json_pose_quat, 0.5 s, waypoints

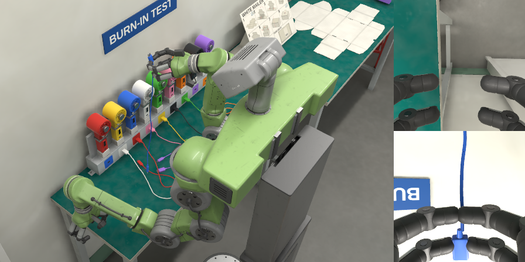R 484 -80 565, 90 30 -31, -32 95 0, 0, tips 18 -6 129, 18 6 128, -18 14 132, -18 -13 132. L 427 338 110, 0 0 -100, 0 100 0, 38, tips 18 27 131, 18 -27 131, -18 -27 130, -18 27 130. Base. Camera -352 795 1531, 40 -55 -73, -79 -61 3
{"right": {"position": [0.484, -0.080, 0.565], "rotation": [0.578, -0.130, 0.800, 0.094], "gripper": 0.000, "thumb": [0.018, -0.006, 0.129], "index": [0.018, 0.006, 0.128], "middle": [-0.018, 0.014, 0.132], "ring": [-0.018, -0.013, 0.132]}, "left": {"position": [0.427, 0.338, 0.110], "rotation": [0.002, 0.001, 1.000, -0.001], "gripper": 0.038, "thumb": [0.018, 0.027, 0.131], "index": [0.018, -0.027, 0.131], "middle": [-0.018, -0.027, 0.130], "ring": [-0.018, 0.027, 0.130]}, "base": [0.000, 0.000, 0.000]}

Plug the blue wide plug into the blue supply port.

{"right": {"position": [0.479, 0.073, 0.564], "rotation": [0.560, -0.245, 0.771, 0.179], "thumb": [0.018, -0.007, 0.129], "middle": [-0.018, 0.006, 0.128], "ring": [-0.018, -0.006, 0.128]}, "left": {"position": [0.427, 0.339, 0.109], "thumb": [0.019, 0.028, 0.131], "middle": [-0.018, -0.028, 0.130], "ring": [-0.018, 0.028, 0.130]}}
